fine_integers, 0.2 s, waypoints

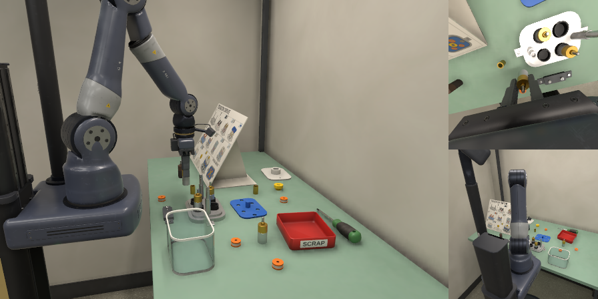R 321 136 926, -1 1 -100, 1 -100 -1, 24. Base. Camera 212 -859 1276, 23 94 -27, 97 -23 0
32059,13590,92633,-31279,-107,84,2383,0,0,0

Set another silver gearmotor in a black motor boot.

33652,8970,93020,-31374,-114,47,40,5,4,-2
